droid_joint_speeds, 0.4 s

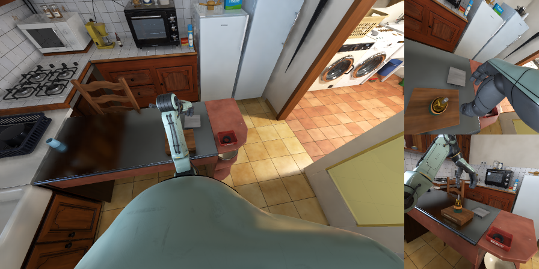R joints -3 25 116 -22 -108 23, 642 -28 255, 0 0 -100, 84 -55 0, 70, tips 19 12 148, 27 101 150, 5 101 150, -16 101 146. Torso joints 723. Camera 100 -16 852, 55 -13 -82, -23 -97 0

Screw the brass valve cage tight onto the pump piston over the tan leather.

done
